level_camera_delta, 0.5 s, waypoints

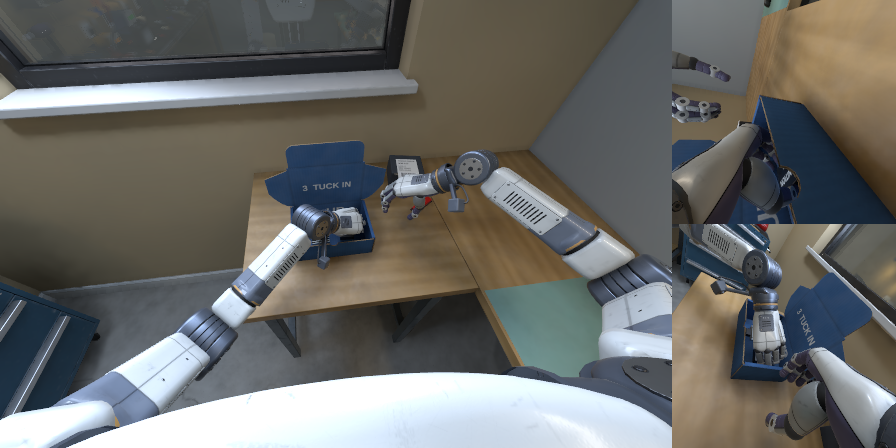R 175 504 436, -8 99 6, -93 -10 37, 54, tips 15 12 124, 21 82 126, 4 82 125, -13 82 122, -28 85 109. L 35 616 459, -6 84 54, -99 1 -13, 38, tips 15 -19 124, 21 -73 125, 5 -71 125, -13 -66 122, -28 -67 109. Base. Head -7 52. Camera 1501, 0 79 61, 100 0 0

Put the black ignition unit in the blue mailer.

R566528569523531482510t500495500i500505500m500505500r500505500l500504500 L500479501500500500524t500511500i500488500m500485501r500484500l500481500 B500500500
